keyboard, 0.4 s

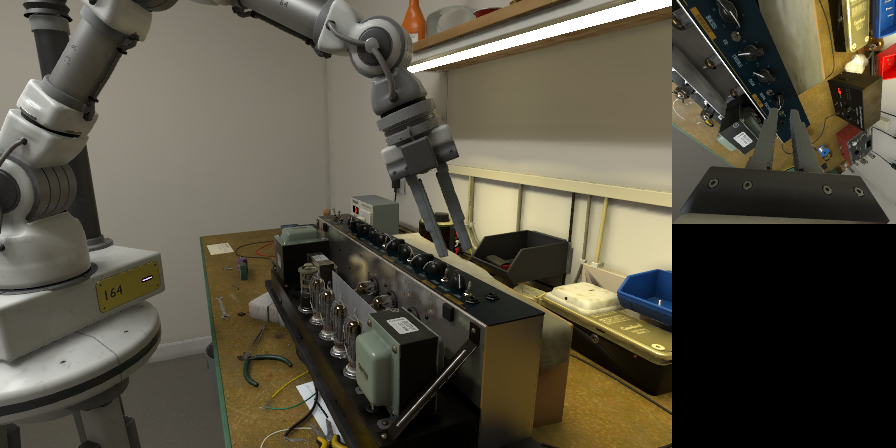R 140 141 482, 35 93 -7, 91 -36 -21, 18. Camera 404, -1 23 97, 100 3 0

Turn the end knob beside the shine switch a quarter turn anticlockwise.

> d1 f2 s1 j1
